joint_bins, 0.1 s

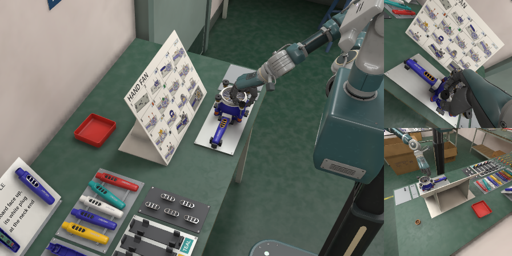R joints 51 95 -88 131 29 -37 62, 374 -315 858, -1 -1 -100, 100 10 -1, 28, tips 15 25 125, 23 68 126, 6 68 125, -10 40 62, -21 39 57. Torso joints 710. Base. Camera 181 906 1963, 21 -66 -72, -94 -35 5

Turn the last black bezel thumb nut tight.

123 130 135 122 159 142 85 73 128 128 128 128 128 128 128 128 128 128 128 130 128 128 128 128 128 128 128
